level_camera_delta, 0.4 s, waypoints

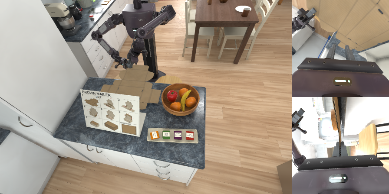R -272 983 1145, 70 0 -71, 0 100 0, 3. L -232 779 940, -50 86 10, 19 22 -96, 31. Base. Camera 1885, -10 79 61, 99 13 0

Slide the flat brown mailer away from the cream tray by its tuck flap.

R503500497500500500497 L512573439482507526500 B500500500
